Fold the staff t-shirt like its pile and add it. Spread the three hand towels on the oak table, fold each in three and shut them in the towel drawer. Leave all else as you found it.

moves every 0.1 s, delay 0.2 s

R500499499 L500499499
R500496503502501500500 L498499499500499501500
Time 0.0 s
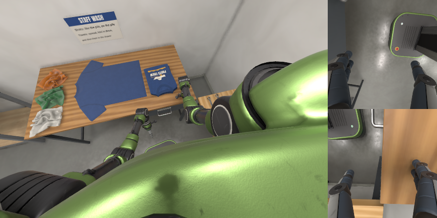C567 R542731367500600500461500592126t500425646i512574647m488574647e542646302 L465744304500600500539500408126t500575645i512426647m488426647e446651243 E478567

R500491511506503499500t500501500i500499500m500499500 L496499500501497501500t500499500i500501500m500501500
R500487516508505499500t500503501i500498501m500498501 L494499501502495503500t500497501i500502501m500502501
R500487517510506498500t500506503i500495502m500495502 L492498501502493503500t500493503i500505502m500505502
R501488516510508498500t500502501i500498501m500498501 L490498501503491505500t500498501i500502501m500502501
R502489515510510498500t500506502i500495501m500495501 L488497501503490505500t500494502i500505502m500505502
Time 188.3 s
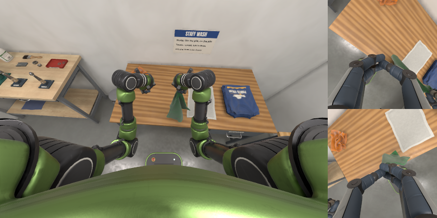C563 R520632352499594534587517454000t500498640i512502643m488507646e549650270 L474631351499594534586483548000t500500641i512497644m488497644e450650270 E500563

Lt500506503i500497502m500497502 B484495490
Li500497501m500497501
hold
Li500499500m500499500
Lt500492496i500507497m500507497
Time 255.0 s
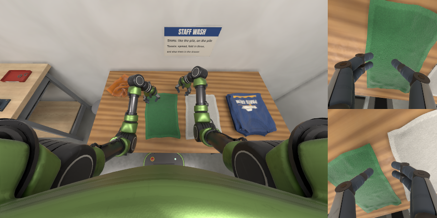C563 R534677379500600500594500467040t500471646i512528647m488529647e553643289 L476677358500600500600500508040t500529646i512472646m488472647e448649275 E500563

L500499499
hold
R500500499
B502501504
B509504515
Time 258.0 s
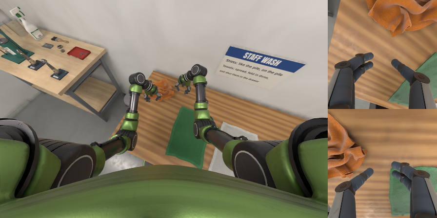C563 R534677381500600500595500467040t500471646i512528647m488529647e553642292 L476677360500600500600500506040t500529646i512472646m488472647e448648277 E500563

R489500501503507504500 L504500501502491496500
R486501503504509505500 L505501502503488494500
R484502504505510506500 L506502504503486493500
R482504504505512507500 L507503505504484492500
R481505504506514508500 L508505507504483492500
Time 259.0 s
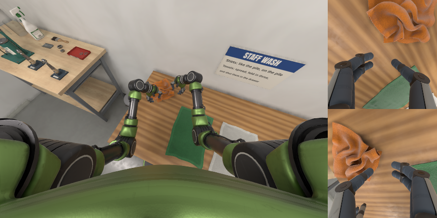C563 R522679385487598513581518444040t500471646i512528647m488529647e551646283 L482679365514598511590482539040t500529646i512472646m488472647e447651269 E500563

R482517505507516509500 L510516517505479490500
R483518505508516509500 L509518517506480490500
R484520504507515508500 L509518518506481491500
R487523506505511506500 L509521517505484493500
R490527509503507504500 L509524517503488495500
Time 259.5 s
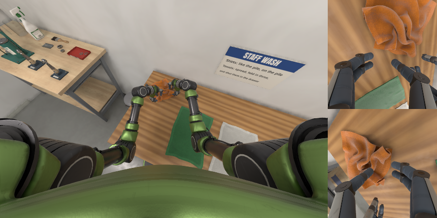C563 R514686388478594526563534430040t500471646i512528647m488529647e550649276 L486685372523595523571467562040t500529646i512472646m488472647e447652264 E500563

R493529510502503502500 L507529515502493497500
R495528510 L505531512
R497525506 L503529506
R498520503 L501523502
R499512501 L500515499
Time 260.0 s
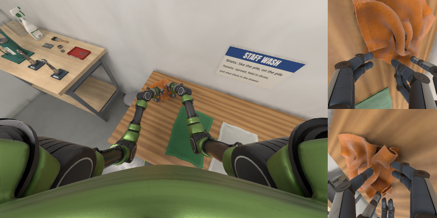C563 R510697392476591533554541426040t500471646i512528647m488529647e549649276 L489696379525592531558460571040t500529646i512472646m488472647e448652265 E500563

L500507499
Li500499500
hold
Li500497501
hold
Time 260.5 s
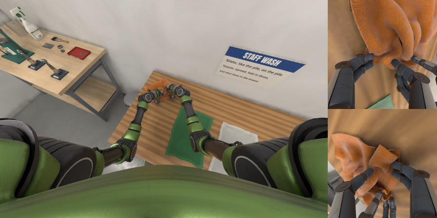C563 R509702393476591533554541426040t500471646i512528647m488528647e548649278 L490702380525591532558460571039t500529646i512474646m488472647e448652266 E500563

R500500499 Li500496502
Ri500501500 Li500495502
R501500498 L499501497
R501500497500499500500 L497501496
R502500495500498500500 L495501493500501500500i500494502
R502500492m500501500 L493501491
R503500490500497499500 L491501489499501500500i500493501
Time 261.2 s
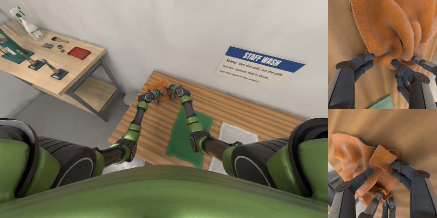C563 R509702393476591533554541426039t500471646i512527646m488527647e548649277 L490702380525591532558460571039t500529646i512474646m488472647e448652265 E500563

R504500489500497499500i500502500 L490501488499501500500i500493501
R505500489499496499500m500502500 L489500487499501500500
R505500488499496500500 L488501486
R504500488499496500500 L488501486499501501500
R504500488500496500500i500503501 L488501486499502501500
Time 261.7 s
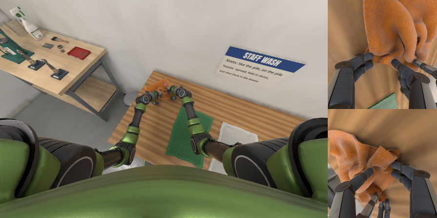C563 R511702389475592531558540428039t500471646i512527646m488527646e549650274 L486702376526592531559460570040t500529646i512472647m488472647e447652262 E500563

R504500488500496499500m500502501 L488501486i500495500
R505500488 L488501486
R505500488499497500500 L488501485499501500500
R505501488499496500500m500502500 L488500485
R505501488499496500500 L488500486499501501500
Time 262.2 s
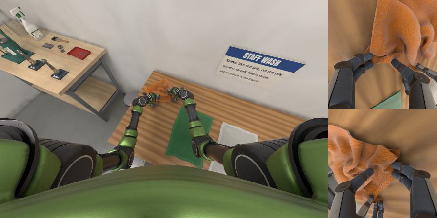C563 R513702384474592530561539431040t500471646i512528647m488528647e550651271 L481703371525592530560461570040t500529646i512472646m488472647e445653257 E500563

R504501488499496499500m500503500 L488501486i500495501
R504501489 L490500488499501500500
R503501490500497500500m500503501 L491501489499501500500
R503501492500498500500 L492501491
R502501494500498500500 L494501493500501500500
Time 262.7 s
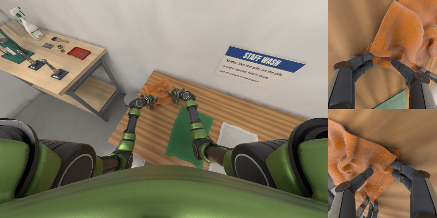C563 R515703380474593527565538434040t500471646i512528647m488528646e551651268 L477703366525593528561462569040t500529646i512471646m488472647e444654252 E500563

R502501496 L496500495i500496502
hold
hold
hold
hold
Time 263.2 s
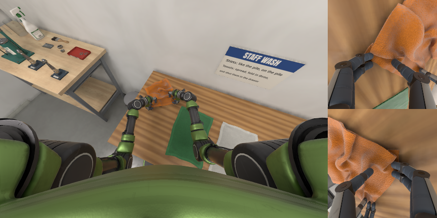C563 R516703378473593527567538436040t500471646i512528647m488528646e552652267 L475703364525593528562462569040t500529646i512472647m488472647e444654250 E500563

Ri500503501
hold
R500500499499499500500i500504501 L500501499499501501500
R499499499499498499500 L500500499
R498498499498496498500 L501499499498503503500i500494501
R497497499497494496500i500504500m500503501 L502497499496504504500
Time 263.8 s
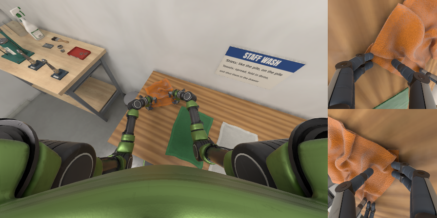C563 R516703378473593526567537436040t500471646i512528647m488528647e552652267 L475703364525593528562463569040t500529646i512472647m488472647e444654250 E500563

R497496498496491495500i500503500 L503496499495506505500
R496496498495490494500 L503495499494507506500i500496500
R495495498495488494500i500499500m500500499 L503496499494507507500
R495496498495488493500i500497500m500498500 L503496500493508507500i500501499
R495496499495487492500m500498500 L503497500493508507500i500504499
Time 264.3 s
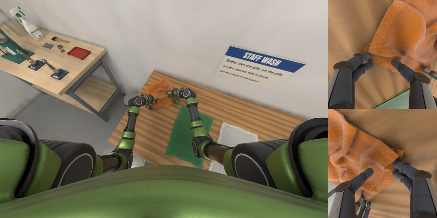C563 R514702377477595519576530442043t500471646i512531647m488531647e551651270 L475702363521596520569471566042t500529646i512468648m488472647e444654253 E500563

R495497499495488491500m500498500 L504498500493508508500
R494498499495488491500 L504499500494507509500i500503500
R493500498495489490500 L504500500494507509500
R493501498495489490500 L504501499494507509500
R493502498495489490500 L504501499494507508500
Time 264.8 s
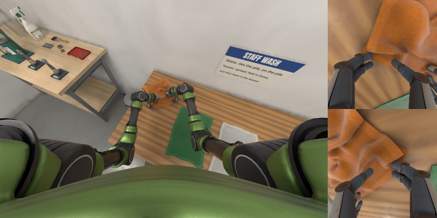C563 R512701377486599508588516455040t500471646i512528647m488528647e549648278 L477701363511599509579486560040t500529646i512471647m488472647e446653261 E500563

R494502499495490490500 L503502499494507508500
R496502500496491491500 L502503500495506507500
R497505499497492493500 L501505500496505506500
R499508499498495495500 L501508499
R500510499 L501509499
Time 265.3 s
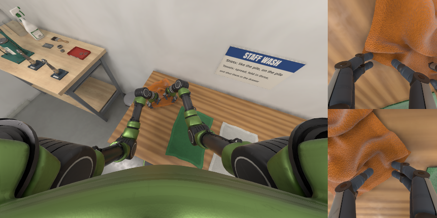C563 R510702376500600501595501468040t500471646i512528647m488528647e546645285 L478702363500600500585500553040t500529646i512472647m488472647e448651268 E500563

R500507499
L500502499
hold
Rt500499500
L500501499
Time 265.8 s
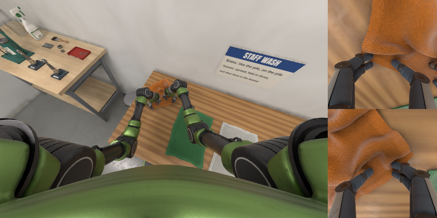C563 R510705377503600499596497471040t500471646i512528647m488528647e545644287 L478705363498600499586502551040t500529646i512472647m488472647e448650270 E500563

Rm500500499 Lt500501500
R500502499i500500499 L500499499
R500503499t500500499i500499500m500499500 L500497499
R500503499t500505499i500496499m500496499 L500495499
R500503499t500510498i500492499m500492499 L500494500
Rt500515496i500487497m500488497 L500495500
Rm500490498
Rt500506499i500494499m500494499
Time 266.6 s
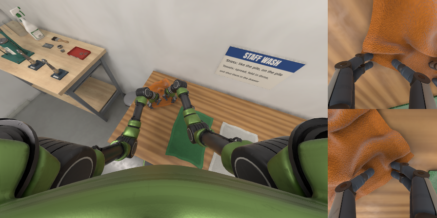C563 R510705377503600500596497471036t500473645i512527646m488526646e545644288 L478704363498600499586502551041t500530646i512472647m488472647e448651270 E500563

Rt500501501i500498501m500498501
Rt500497502i500501501m500501501
Rt500493503i500505502m500505502
Rt500490503i500507502m500507502
Rt500491502i500508502m500508502
Rt500492502i500507502m500507502
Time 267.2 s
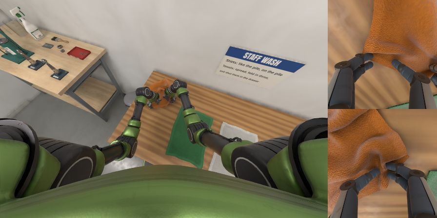C563 R510705377503600499596497471016t500484643i512517645m488517645e545644288 L478703363498600499586502551041t500530646i512472647m488472647e448650270 E500563

Rt500495502i500504502m500504502
Ri500503501m500502501
Rt500503499i500498499m500497499
Rt500508497i500494498m500494498
Rt500510497i500492498m500492498
Rt500513495i500489497m500489497
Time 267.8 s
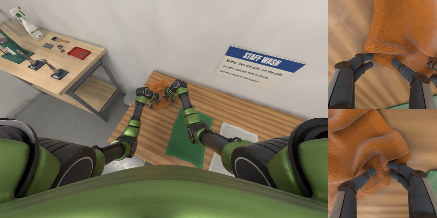C563 R510705377503600500596497471029t500477645i512522646m488522646e545644288 L478703363498600499586502551041t500530646i512472647m488472647e448650270 E500563

Rt500515494i500487496m500487496
Rt500513495i500488497m500488497
Rt500511496i500490497m500491497
hold
Rt500512495i500489497m500490497
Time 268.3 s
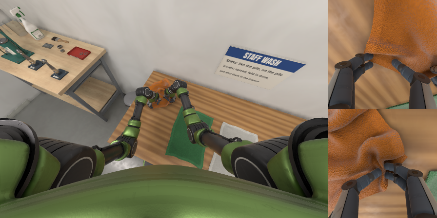C563 R510706377503600499596497471004t500490641i512512643m488511643e545644287 L478703363498600499586502551041t500530646i512472647m488472647e448650270 E500563

Rt500514494i500487496m500489496
Rt500515493i500487495m500488495
Rt500516493i500486495m500487495
Rt500516492
hold
Rt500517492i500485494m500486494
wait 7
L501501500
L503503500
L504505500
L504505500
R499500499 L503505500
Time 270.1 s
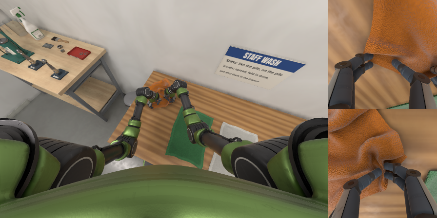C563 R510706377503600499596497471003t500491642i512511645m488510644e545644288 L478704363498600499586502551041t500530646i512472647m488472647e448650270 E500563

L502504500
R498500498 Lt500494499i500505499m500505499
R498500498t500517491 L500503499t500488497i500510498m500510498
R497500498 Lt500480493i500516495m500516495
Lt500478491i500519494m500519494
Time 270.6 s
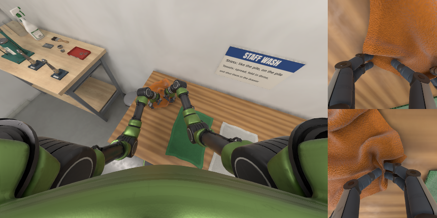C563 R510705377503600499596497471003t500491642i512511645m488510644e545644288 L479705364498600499586502551036t500526645i512474646m488474646e449650271 E500563

R498499498 Lt500484494i500514496m500514496
R498499498 Lt500494499i500508499m500507499
R498499498 Lt500500502i500501501m500502501
R498499498 Lt500501503i500500502m500501502
R498499498 Lt500503503i500499502m500500501
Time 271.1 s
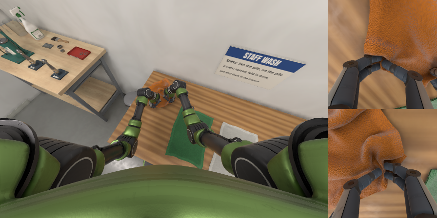C563 R509705376503600499596497471003t500491642i512511645m488510644e544644287 L479706364498600499586502551000t500507639i512491642m488490643e449650270 E500563

R498499498
R498498499 Lt500502502m500500501
R498498499
R498498499 Lt500497500i500503500m500503500
R498499498 Lt500494498i500505499m500506498
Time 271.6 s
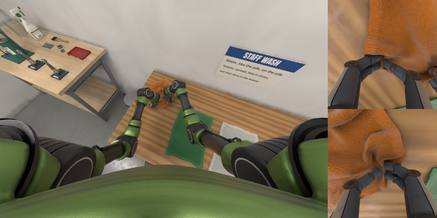C563 R508705376503600499596497471003t500491642i512511645m488510644e544644287 L479706364498600499586502551001t500509642i512491644m488490644e449650270 E500563

R498499498 Lt500490496i500508498m500509497
R498499498 Lt500488494i500510496m500511495
R498498498 Lt500485492i500511495m500514494
R498498498 Lt500485492i500511495m500515494
R497498498 Lt500484492i500511495
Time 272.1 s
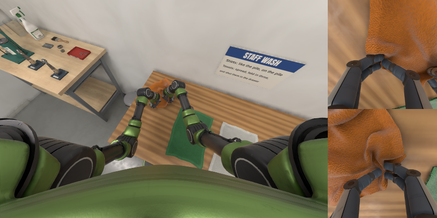C563 R507705375503600499596497471003t500491642i512511645m488510644e544644287 L479706364498600499586502551000t500507642i512495643m488491644e449650270 E500563

Lt500484491m500516493
hold
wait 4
R500496500 L500497500
R500492500500500501500 L499493501
R500487501 L499488501
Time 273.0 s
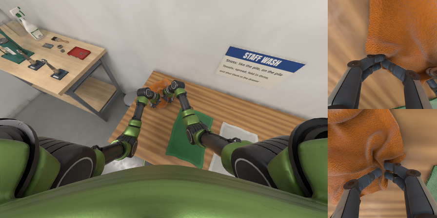C563 R506704375503600499596497471003t500491642i512511645m488510644e544644286 L479706364498600499586502551000t500507642i512496643m488491645e449650270 E500563

R500484502 L498483502
R501480502500500501500 L498479502i500508496
R501477503 L498476503501500499500
R501473503501500501500 L498473504
R501471503501501501500 L498470504501500499500
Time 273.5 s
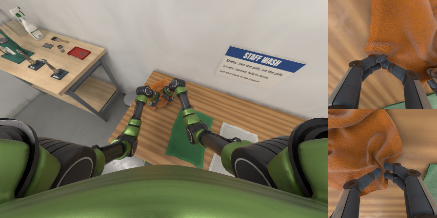C563 R506700376502600499596498471003t500491642i512511645m488510644e544644287 L479701364498600499586502551000t500506641i512499642m488491645e449650271 E500563

R502468503502501501500 L499466505502501499500
R502465503504501501500 L499463505503501499500
R503462502505502501500 L500461506505502499500
R503460502507502501500 L501459506507502500500
R504459501507502500500 L502458506508502500500
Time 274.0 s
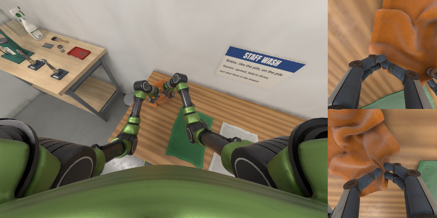C563 R507687377500600502595500470003t500491642i512511645m488510644e544644288 L478688367500600501586500551000t500506642i512499642m488491645e449649273 E500563

R504458501508502500500 L502457506508502501500
R504458501507502500500 L502458507507502500500t500484491
R504459501508502500500 L503458508507502500500
R504459502507502500500 L503458509507502500500
R503460502508502500500 L503458509508503501500
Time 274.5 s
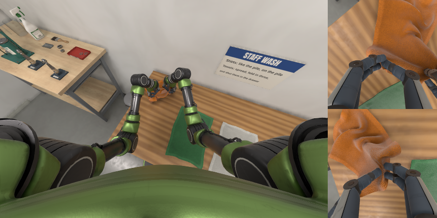C563 R508671379500599512594504467003t500491642i512511645m488510644e544644287 L478671370500599512588495548000t500506641i512499642m488491645e449649276 E500563

R503459503508502501500 L503459509508503501500
R503460504508503501500 L503460510509502500500
R504460505510503501500 L503461511510502500500
R504461507512503501500 L503461513512502501500
R503462509513502501500 L503461515513502501500
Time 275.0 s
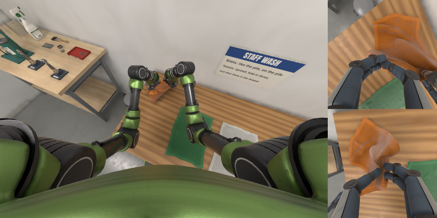C563 R509654380499597523593509465003t500491642i512511645m488510644e544644288 L480654374500597523589490544000t500506641i512499642m488491645e451646281 E500563

R503462511514502501500 L503461517514502501500
R503462513514502500500 L503462518514502501500
R504462514514502501500m500486494 L503463519514503501500
R503462515514502501500 L503463520514503501500
R504463516514503501500 L503464521514502501500
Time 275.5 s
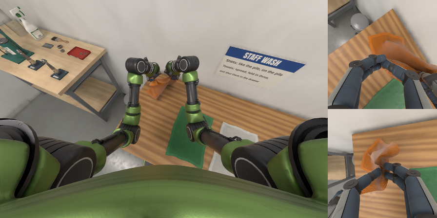C563 R511638385499592540592516464003t500491642i512511645m488510644e544643290 L481638382499592540591484539000t500506641i512499642m488491645e452644286 E500563

R504464517514503501500 L503465521514502501500
R503465518514502501500 L503465522514502501500
R503467518514502501500 L502467522513502501500
R503469518513501501500 L502468522513501501500m500516493
R503471518512501501500 L502472521512501501500
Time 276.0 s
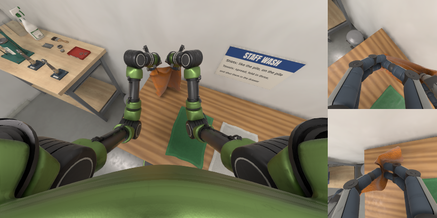C563 R512623393499582557590525465002t500491642i512511645m488510644e543641293 L482623391499582557592479532000t500505641i512499642m488491645e453641292 E500563

R502473518511501501500 L502474520511501501500
R501477517510501501500 L502477519510501501500
R501480516508501501500 L501479517509501501500
R501482514507501501500 L501482515508501501500
R501484512507501501500 L501484513507501500500
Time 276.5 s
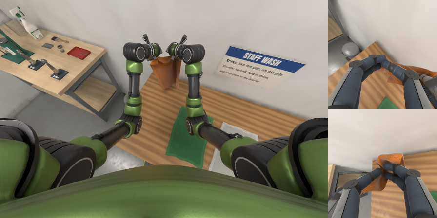C563 R513611401499571570589532468002t500491642i512511645m488509644e543638297 L483612401499572570593475527000t500505641i512499642m488491645e455637297 E500563

R501488510506501501500 L501486511506501500500
R501490508505500500500 L501490508
R500493505503500500500 L501493504503500500500
hold
L500498499501500500500
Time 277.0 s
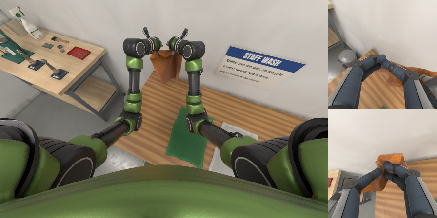C563 R513605407499565576589536470002t500491642i512511645m488509644e542636299 L483605407499565576594474523000t500505641i512499642m488492645e455635300 E500563

hold
hold
hold
hold
R500499498
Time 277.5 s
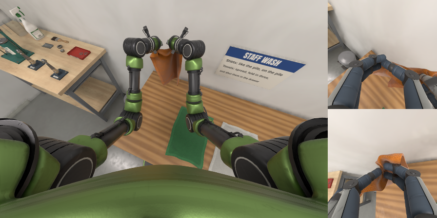C563 R513604408499564577589536471002t500491642i512511645m488509644e542636300 L483604407499564577594474523000t500505641i512499642m488492645e455635301 E500563

hold
hold
hold
hold
hold
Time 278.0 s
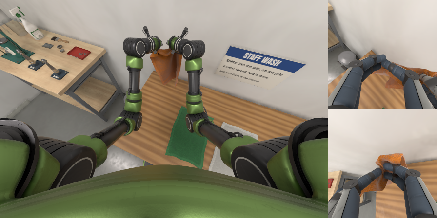C563 R513604407499564577589536471002t500491642i512511645m488509644e542636300 L483605407499564577594474523000t500505641i512499642m488492645e455635301 E500563

hold
hold
hold
hold
hold
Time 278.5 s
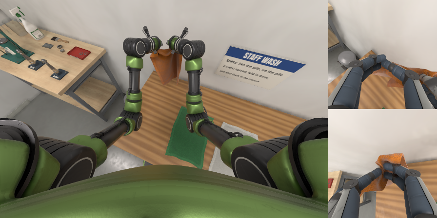C563 R513604407499564577589536471002t500491642i512511645m488509644e542636300 L483605407499564577594474523000t500505641i512499642m488492645e455635301 E500563

hold
hold
hold
hold
hold
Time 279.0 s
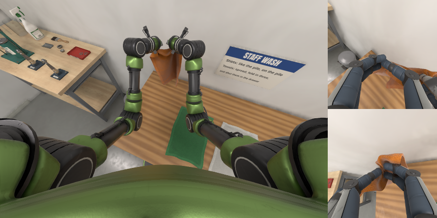C563 R513604407499564577589536471002t500491642i512511645m488509644e542636300 L483605407499564577594474523000t500505641i512499642m488492645e455635301 E500563

hold
hold
hold
hold
hold
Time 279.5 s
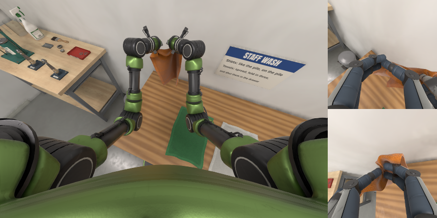C563 R513604407499564577589536471002t500491642i512511645m488509644e542636300 L483605407499564577594474523000t500505641i512499642m488492645e455635301 E500563

hold
hold
hold
hold
hold
